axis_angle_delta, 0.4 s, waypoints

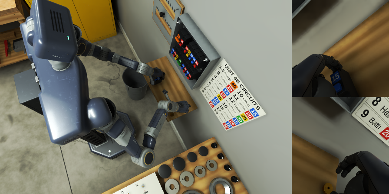R 555 -236 925, 17 -3 -98, 96 -20 18, 39, tips 15 20 124, 23 73 126, 6 73 126, -10 40 66, -22 39 59. L 512 44 900, -1 0 -100, -100 3 1, 84, tips 15 3 125, 24 -95 126, 7 -96 125, -10 -40 66, -22 -39 60. Base. Camera 141 -443 1989, 20 34 -92, 90 -44 3

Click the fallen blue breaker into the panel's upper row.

right position: 0.0 0.0 0.0; rotation: -0.03 -0.99 0.11 0.9; gripper: 3.8; thumb: 0.0 0.0 0.0; index: 0.0 0.0 0.0; middle: 0.0 0.0 0.0; ring: 0.0 0.0 0.0; little: 0.0 0.0 0.0
left position: 0.1 -0.1 0.0; rotation: -0.21 -0.73 -0.65 0.2; gripper: 5.6; thumb: 0.1 -2.9 -0.2; index: 0.0 1.8 -0.1; middle: 0.0 1.8 -0.1; ring: 0.0 0.0 0.0; little: 0.1 0.0 -0.1
base: 0.0 0.0 0.0
